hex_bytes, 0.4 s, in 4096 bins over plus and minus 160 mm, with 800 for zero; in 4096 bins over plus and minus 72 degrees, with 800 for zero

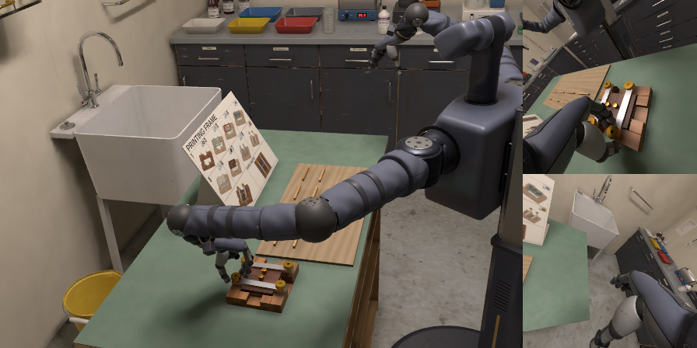R 364 674 1831, 0 100 0, -66 0 76, 96, tips 15 -12 123, 21 106 124, 4 106 125, -13 107 122, -28 104 102. L -140 907 1092, 0 100 -2, -88 -1 -47, 29, tips 14 -24 124, 24 -68 125, 6 -68 125, -10 -43 57, -22 -41 51. Base. Camera 966, -4 50 87, 100 8 0

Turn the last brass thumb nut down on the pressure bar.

8008008008008008000008008008008008008008008008008008008008008008008097FC80B80680B297A678007F080D80080080080E7FD800801808831801807830800800800
